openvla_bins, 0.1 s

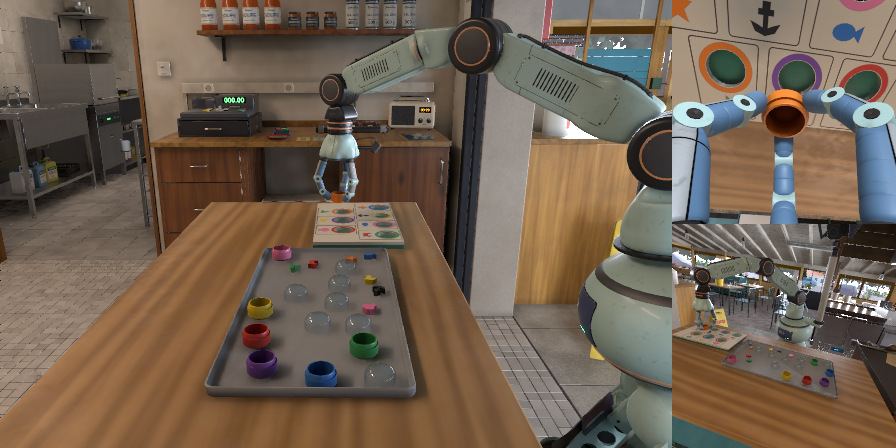R 8 -74 1276, -1 96 29, -37 27 -89, 34, tips 0 -24 146, 22 13 146, -22 13 146. Base. Camera 389, -1 -96 -30

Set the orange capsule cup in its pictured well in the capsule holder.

131 127 145 128 128 128 35 128 128 128 128 128 128 128 128 128 128 128 128
